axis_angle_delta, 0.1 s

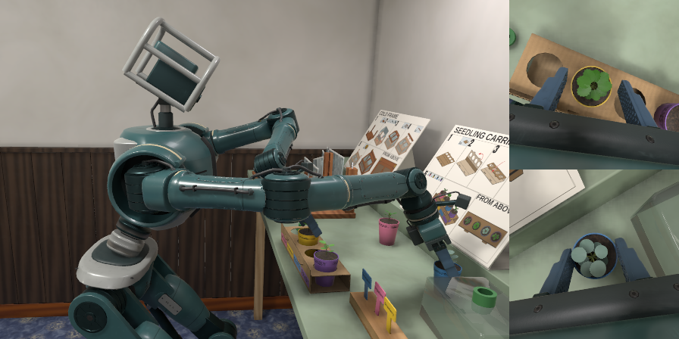R 702 -218 67, 49 -8 -87, -16 -99 1, 55. L 414 -53 86, 52 21 -83, 36 -93 -1, 68. Base. Camera 302 -1039 459, -3 97 -22, 100 4 2

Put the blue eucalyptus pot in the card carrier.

right position: 0.0 0.0 0.0; rotation: 0.33 -0.79 -0.52 0.1; gripper: 4.9
left position: 0.7 0.6 3.4; rotation: 0.04 0.23 -0.97 2.4; gripper: 7.5
base: 0.0 0.0 0.0
